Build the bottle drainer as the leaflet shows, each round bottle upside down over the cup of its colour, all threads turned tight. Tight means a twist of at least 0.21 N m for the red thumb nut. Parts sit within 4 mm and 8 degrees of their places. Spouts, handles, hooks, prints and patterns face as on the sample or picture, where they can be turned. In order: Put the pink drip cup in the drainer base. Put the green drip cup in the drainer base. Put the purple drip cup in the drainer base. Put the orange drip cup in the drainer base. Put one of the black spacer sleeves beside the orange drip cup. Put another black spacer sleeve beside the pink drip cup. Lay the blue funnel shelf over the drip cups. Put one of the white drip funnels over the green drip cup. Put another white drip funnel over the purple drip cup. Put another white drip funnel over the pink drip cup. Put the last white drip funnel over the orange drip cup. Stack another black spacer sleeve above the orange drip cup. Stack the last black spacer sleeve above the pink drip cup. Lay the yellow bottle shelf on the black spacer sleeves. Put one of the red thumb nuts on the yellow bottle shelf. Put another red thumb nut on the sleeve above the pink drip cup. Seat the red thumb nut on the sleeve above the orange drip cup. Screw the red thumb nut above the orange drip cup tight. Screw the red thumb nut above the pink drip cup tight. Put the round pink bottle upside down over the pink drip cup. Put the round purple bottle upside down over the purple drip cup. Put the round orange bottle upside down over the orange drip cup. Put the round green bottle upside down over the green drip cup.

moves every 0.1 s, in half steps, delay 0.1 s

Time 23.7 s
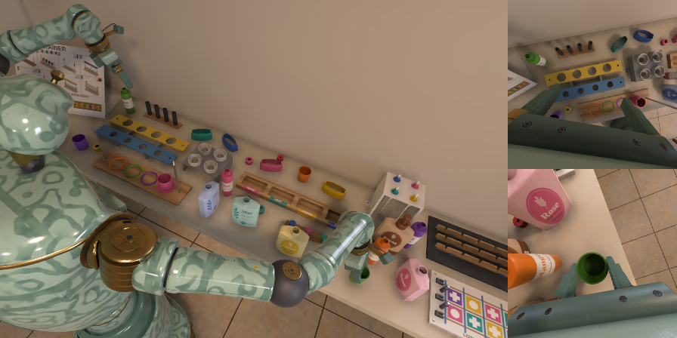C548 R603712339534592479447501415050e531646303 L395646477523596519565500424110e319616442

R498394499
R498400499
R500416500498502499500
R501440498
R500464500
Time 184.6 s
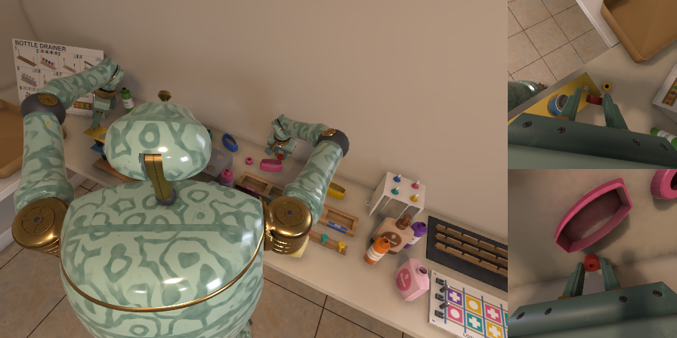C548 R547721470511597524410500544029e570636399 L369678454457589484467501594040e380619392

R446410472500504500500 L494432437
R422420457499506502500 L491440413
R406436450497508500500 L492450408
R396448446498508499500 L492460418
R393454443500508500500 L495472442
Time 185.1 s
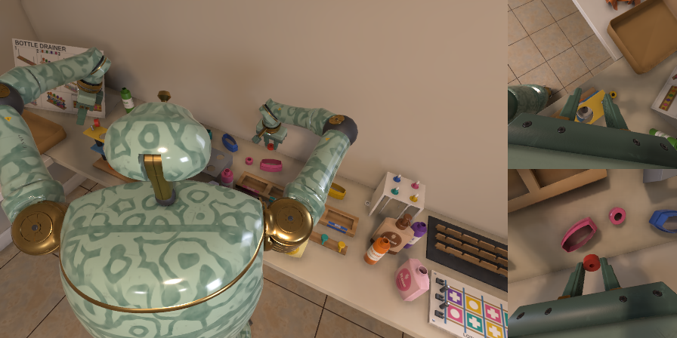C548 R531700462512597523412499548029e569622397 L367662437456589485468500595040e366604378

R393454443500508500500 L498482464
R392456445499508502500 L500492483
R392456445499508502500 L499498494
R392454445497508500500
R393454443498506499500
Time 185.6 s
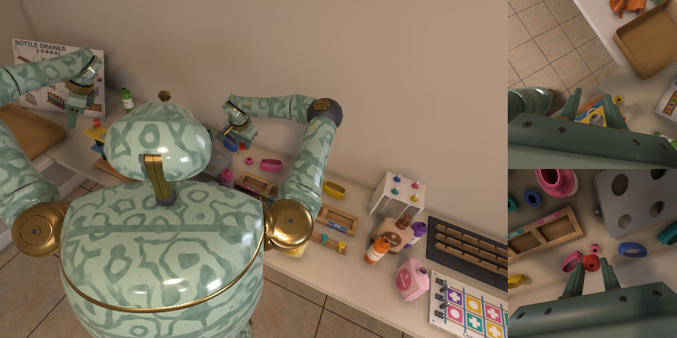C548 R503688446514596523416500554029e556612401 L367658428456589484467501595040e361600372

R393454443500508500500
R395456445499508502500
R395456445499508502500
R395456445500508500500
R395458445502506501500
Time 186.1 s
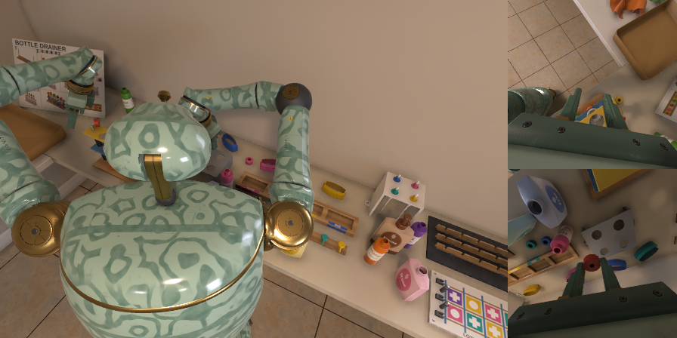C548 R474676430516597520420500560029e533604402 L367658428456588484467501594040e361600372

R398464447500506503500
R413486453499506502500
R434510465500506500500
R462526481
R486530492
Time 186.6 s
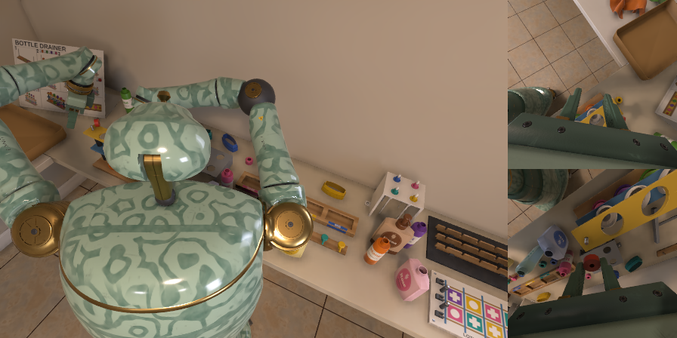C548 R449670417518596520424501565029e510602398 L367658428456588484467501594040e361600372

R498520499
hold
R501498498
hold
hold
